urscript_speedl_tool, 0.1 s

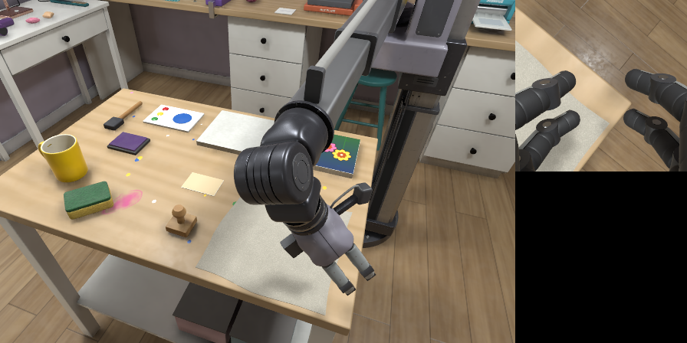R 147 467 310, 51 86 9, 36 -11 -93, 38, tips 18 -27 147, 18 27 147, -18 27 147, -18 -27 147. Camera 1340, 1 66 75, 100 -1 0

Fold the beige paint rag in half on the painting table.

speedl(in_tool([-0.049, -0.012, 0.085, 0.00, 0.00, 0.00]), a=5)
rq_move(178)
set_thumb([0.000, 0.000, 0.000])
set_index([0.000, 0.000, 0.000])
set_middle([0.000, 0.000, 0.000])
set_ring([0.000, 0.000, 0.000])
